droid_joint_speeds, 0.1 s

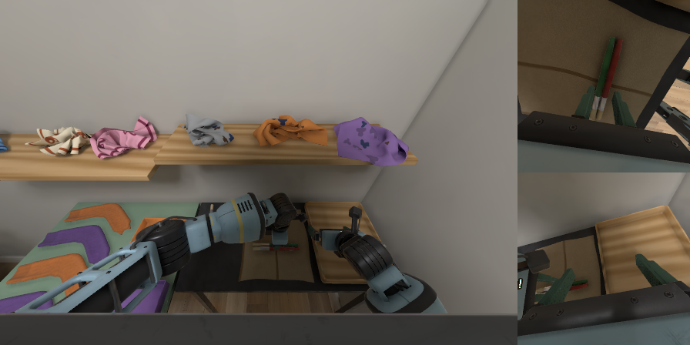R joints 7 27 -21 131 1 -77 34, 414 -234 146, 71 0 -71, -1 -100 -1, 110. L joints 65 -2 -81 68 53 -86 -21, 419 -65 51, 0 1 -100, -100 -1 0, 33. Torso joints 508. Base. Head 0 42. Camera 110 0 679, 74 0 -67, 0 -100 0

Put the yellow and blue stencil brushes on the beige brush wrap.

[0.00, -0.01, -0.01, 0.00, -0.01, -0.01, 0.00, 0.00, -0.01, 0.14, 0.08, 0.13, -0.01, -0.05, 0.21, 0.34, 0.000, 0.000, 0.000, 0.00, 0.00, 0.00]
